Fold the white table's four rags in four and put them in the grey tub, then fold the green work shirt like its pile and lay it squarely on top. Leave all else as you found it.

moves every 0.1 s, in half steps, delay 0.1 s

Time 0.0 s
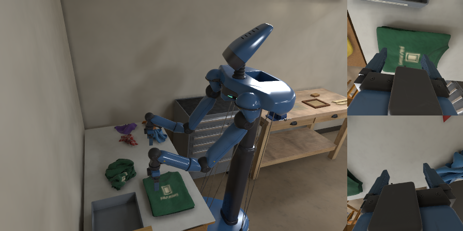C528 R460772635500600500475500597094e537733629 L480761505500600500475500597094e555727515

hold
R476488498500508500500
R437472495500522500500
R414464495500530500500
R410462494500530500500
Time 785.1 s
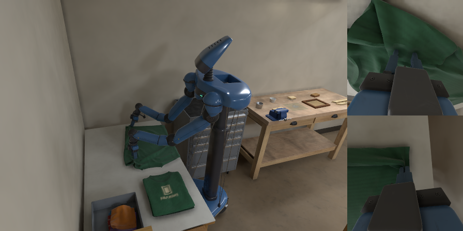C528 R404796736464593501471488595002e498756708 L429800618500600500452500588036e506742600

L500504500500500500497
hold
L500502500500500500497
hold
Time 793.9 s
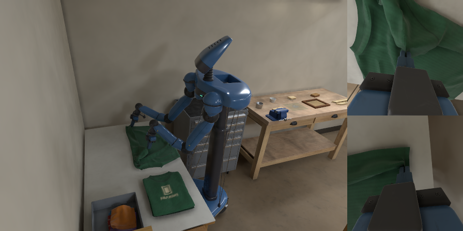C528 R404796737464593501471488595002e498756708 L459784628482598496453495588004e535761601

L518526512505488491500
L518528509505490491500
L517530508503492490500
L514532509503492490500
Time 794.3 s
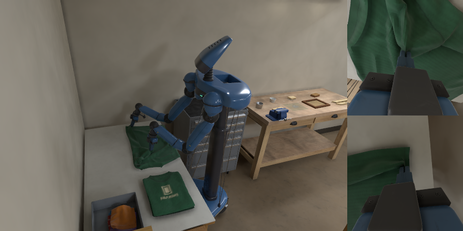C528 R404796736464593501471488595002e498756708 L463790630489599497446497584004e536762601

L512532507503492490500
L507520503502494494500
hold
hold
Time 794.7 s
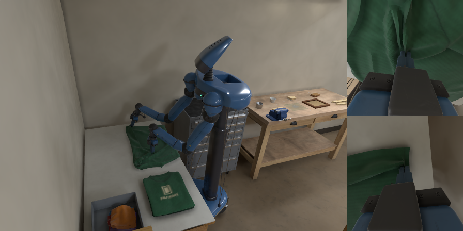C528 R404796737464593501471488595002e498756708 L465796632495600499441498581004e537762601

hold
hold
R504504501499498494500 L500506500501500498500
R507508503497498487500 L498510499501500496500
R507510503495498483500 L498510499501500496500
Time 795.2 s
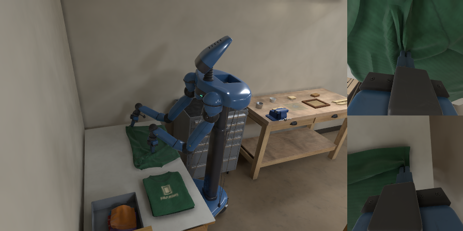C528 R404797737467594500470489595002e498756708 L465797632496600499441499581004e537762601

R509510502494498485500 L498510499501500496500
R509510502496496486500 L498512499501500496500
R510510503496496486500 L498510499501498496500
R506506502498498490500 L500506500
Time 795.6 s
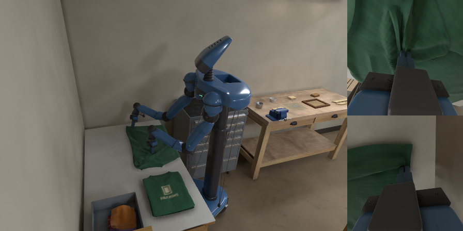C528 R406799737478597496467496594002e493752710 L464799631500600500441500581004e535762601

hold
R501502498
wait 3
R500498500
hold
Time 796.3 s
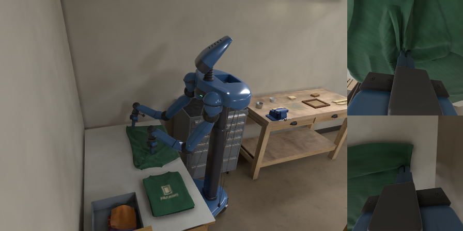C528 R407799737481598495466498594002e492751711 L464800631500600500441500581004e535761601

hold
hold
R500498500
hold
hold
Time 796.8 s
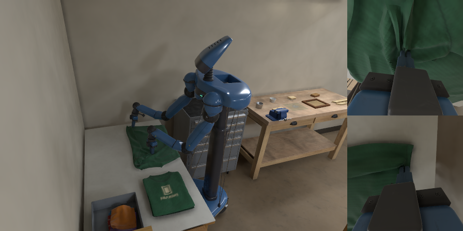C528 R407799737481598495466498594002e492751711 L464800631500600500441500581004e535761601

hold
R500500500500500500532 L500500500500500500532
hold
hold
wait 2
